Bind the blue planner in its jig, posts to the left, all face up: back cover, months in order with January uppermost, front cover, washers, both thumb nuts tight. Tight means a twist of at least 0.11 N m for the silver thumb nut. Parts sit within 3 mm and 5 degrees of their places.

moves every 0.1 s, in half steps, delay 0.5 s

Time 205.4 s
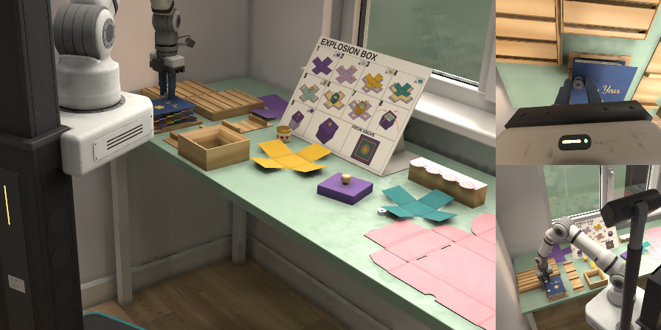C524 R440672767500600500581500441028e428539714

hold
R500500500
hold
hold
hold
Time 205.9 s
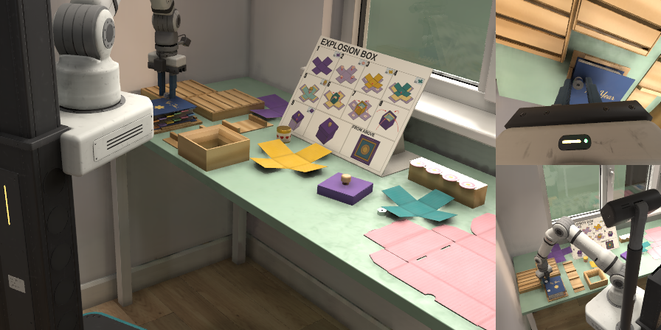C524 R440672767500600500586500449028e428539714

hold
hold
R500500500500522500500
R500500500500550500500
R500500500500580500500
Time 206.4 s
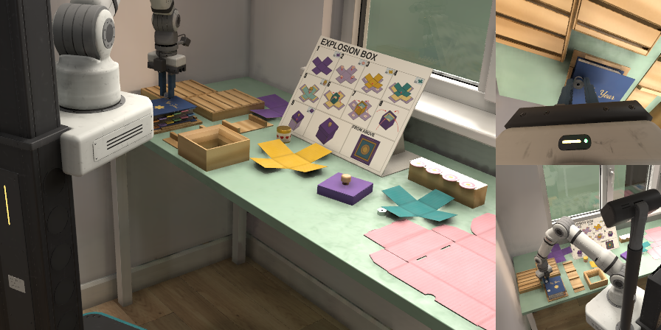C524 R440672767500600500586500449020e428539714

R500500500500600500500
R500500500500612500500
R500500500500614500500
R500500500500616500500
R500500500500616500500
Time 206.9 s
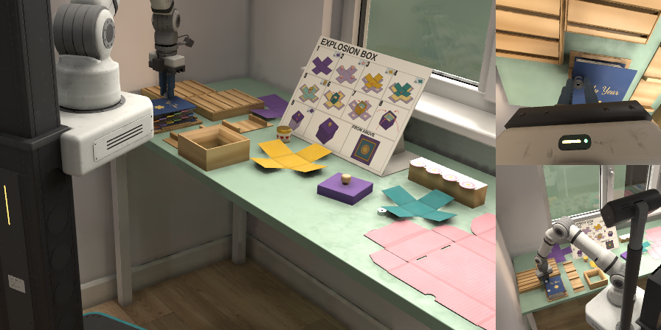C524 R440672767500600500566500425020e428539714

R502500499500616500500
R502500499500614500500
R502500499500614500500
R502500499498616501500
